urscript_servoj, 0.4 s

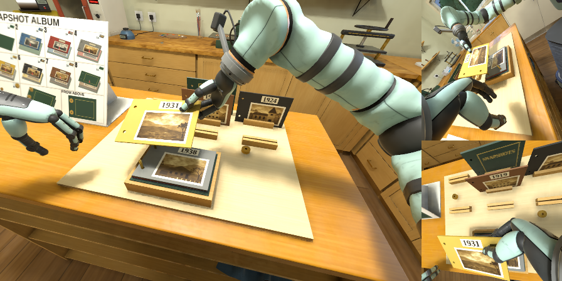R joints 106 58 -53 94 -99 96 -75, 559 -24 152, -15 91 -39, 35 -32 -88, 0, tips 12 33 103, 19 43 106, 4 43 104. L joints 85 81 -38 101 147 -95 -1, 526 224 101, 0 0 -100, -25 97 0, 36, tips 13 -15 104, 20 -63 105, 6 -64 105. Torso joints 111. Base. Head -10 23. Camera 254 -15 336, 73 -16 -66, -17 -98 6
servoj([1.8455, 1.0087, -0.9219, 1.6367, -1.7362, 1.6723, -1.3115]) # right
rq_move(255) # right
set_thumb([0.012, 0.033, 0.103]) # right
set_index([0.019, 0.043, 0.106]) # right
set_middle([0.004, 0.043, 0.104]) # right
servoj([1.4820, 1.4089, -0.6645, 1.7712, 2.5574, -1.6570, -0.0182]) # left
rq_move(142) # left
set_thumb([0.013, -0.015, 0.104]) # left
set_index([0.020, -0.063, 0.105]) # left
set_middle([0.006, -0.064, 0.105]) # left
set_torso([0.111])
set_base([0.000, 0.000, 0.0000])
set_head([-0.1757, 0.4029])

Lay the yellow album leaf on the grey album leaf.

servoj([1.6968, 1.0579, -0.8430, 1.6763, -1.5791, 1.7358, -1.2717]) # right
set_thumb([0.015, 0.060, 0.088]) # right
set_index([0.015, 0.026, 0.097]) # right
set_middle([0.004, 0.031, 0.097]) # right
rq_move(143) # left
set_index([0.020, -0.064, 0.105]) # left
set_middle([0.006, -0.063, 0.105]) # left
set_head([-0.1746, 0.4030])
